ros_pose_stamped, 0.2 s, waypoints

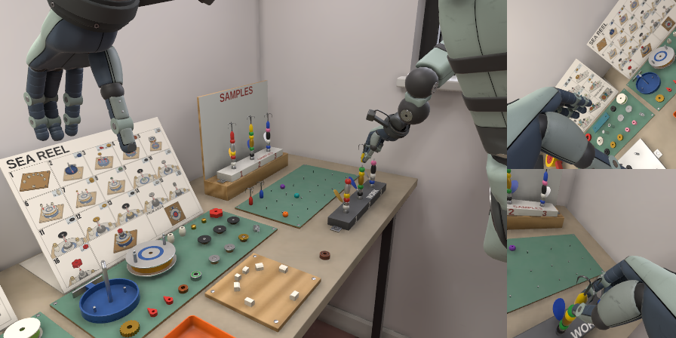R 458 -295 931, 37 21 -91, 51 -86 1, 3, tips 12 27 105, 13 47 106, 5 37 54, -8 35 49. L 435 503 1198, -1 0 -100, -100 0 1, 81, tips 13 10 103, 18 -89 104, 3 -89 105, -11 -90 102. Base. Camera 107 697 1294, 56 -75 -36, -81 -59 -3
right_pose: {position: {x: 0.4581, y: -0.2946, z: 0.9310}, orientation: {x: -0.942, y: -0.257, z: -0.210, w: 0.054}}
right_gripper: {position: 0.0026}
right_thumb: {thumb_x: 0.0123, thumb_y: 0.0268, thumb_z: 0.1046}
right_index: {index_x: 0.0134, index_y: 0.0468, index_z: 0.1058}
right_middle: {middle_x: 0.0055, middle_y: 0.0371, middle_z: 0.0545}
right_ring: {ring_x: -0.0082, ring_y: 0.0350, ring_z: 0.0489}
left_pose: {position: {x: 0.4349, y: 0.5035, z: 1.1980}, orientation: {x: 0.707, y: -0.707, z: -0.003, w: 0.002}}
left_gripper: {position: 0.0806}
left_thumb: {thumb_x: 0.0126, thumb_y: 0.0103, thumb_z: 0.1033}
left_index: {index_x: 0.0177, index_y: -0.0890, index_z: 0.1043}
left_middle: {middle_x: 0.0033, middle_y: -0.0895, middle_z: 0.1053}
left_ring: {ring_x: -0.0105, ring_y: -0.0901, ring_z: 0.1021}
base: {forward: 0.0000, left: 0.0000, turn_left: 0.000}

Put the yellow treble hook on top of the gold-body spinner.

right_pose: {position: {x: 0.4598, y: -0.2937, z: 0.9306}, orientation: {x: -0.942, y: -0.257, z: -0.210, w: 0.054}}
right_gripper: {position: 0.0000}
right_thumb: {thumb_x: 0.0137, thumb_y: 0.0357, thumb_z: 0.1023}
right_index: {index_x: 0.0148, index_y: 0.0375, index_z: 0.1026}
right_middle: {middle_x: 0.0054, middle_y: 0.0371, middle_z: 0.0543}
right_ring: {ring_x: -0.0082, ring_y: 0.0351, ring_z: 0.0488}
base: {forward: 0.0002, left: 0.0001, turn_left: 0.000}
